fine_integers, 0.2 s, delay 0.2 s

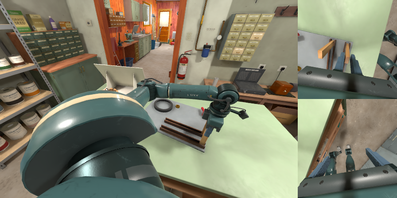R 379 -171 1079, 0 0 -100, 0 -100 0, 110. L 457 237 974, -1 0 -100, -84 -54 1, 19. Base. Head 63 35. Camera 70 78 1389, 37 72 -58, 89 -46 0
37928,-17120,107881,-31411,-5,2,11000,45704,23710,97447,27585,-14986,-120,1877,0,0,0,10947,6182

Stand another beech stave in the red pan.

37930,-17119,107883,-31411,-7,2,11000,45741,23690,96895,27593,-14983,-87,0,4,-3,-2,10940,6181
